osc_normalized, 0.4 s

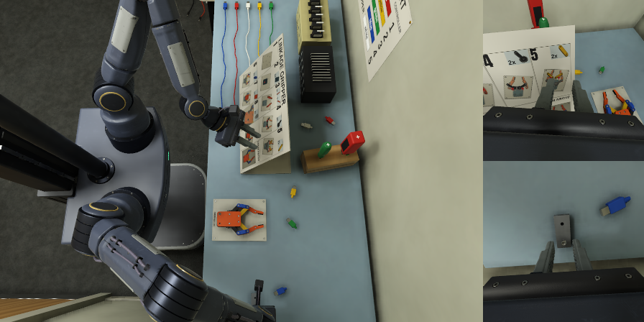R 461 -446 840, 1 0 -100, 100 -3 1, 29. L 473 61 1036, 76 -25 -61, -31 -95 0, 28. Base. Camera 431 -277 1917, 0 30 -96, 100 -3 -1

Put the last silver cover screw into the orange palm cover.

[-0.001, 0.000, -0.072, 0.003, 0.003, -0.007, 0.51, 0.000, 0.000, 0.000, 0.000, 0.000, 0.000, 0.48, 0.000, 0.000, 0.000]
